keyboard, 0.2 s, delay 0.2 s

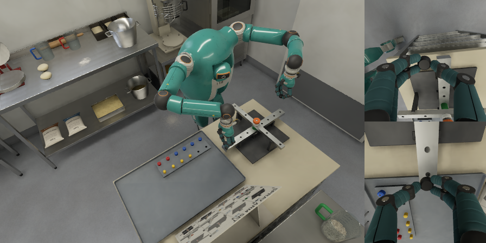R 125 996 674, 1 100 -3, 55 -3 -83, 16, tips 0 -16 144, 12 18 146, -12 17 146. L 486 960 955, -2 100 3, 39 3 -92, 16, tips 0 17 145, 12 -16 146, -12 -16 146. Base. Camera 1099, -8 76 64, 99 10 0

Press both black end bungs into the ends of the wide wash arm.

R> x15 L> a7 f14 s19 q3 x15 thumb 0 1 1 index 0 -1 0
